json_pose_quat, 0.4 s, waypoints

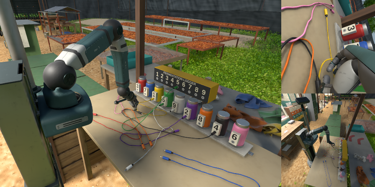R 521 220 892, 34 -23 -91, 58 81 1, 4, tips 17 32 105, 19 58 106, 6 43 74. Base. Camera 5 -672 1540, 46 76 -46, 85 -52 0
{"arm": {"position": [0.521, 0.220, 0.892], "rotation": [0.199, 0.300, 0.931, -0.058], "gripper": 0.004, "thumb": [0.017, 0.032, 0.105], "index": [0.019, 0.058, 0.106], "middle": [0.006, 0.043, 0.074]}, "base": [0.000, 0.000, 0.000]}

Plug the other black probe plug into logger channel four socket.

{"arm": {"position": [0.522, 0.234, 0.874], "rotation": [0.200, 0.291, 0.934, -0.057], "thumb": [0.017, 0.033, 0.106], "index": [0.018, 0.061, 0.108], "middle": [0.006, 0.043, 0.075]}}
